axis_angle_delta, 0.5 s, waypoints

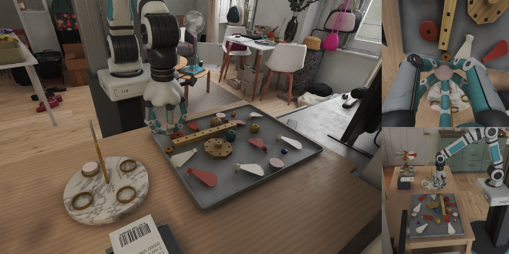R 519 -43 103, 0 1 -100, 68 -74 -1, 30, tips 0 -30 146, 24 -8 147, 11 16 147, -12 16 146, -24 -7 147. Base. Camera 959 -258 431, -68 47 -56, 55 83 3

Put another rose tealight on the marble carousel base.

position: 1.3 -11.5 -2.4; rotation: -0.05 0.01 -1.00 15.5; gripper: 1.6; thumb: 0.0 0.7 -0.2; index: -1.5 0.5 -0.7; middle: -0.7 -1.0 -0.6; ring: 0.7 -0.9 -0.6; little: 1.3 0.5 -0.6
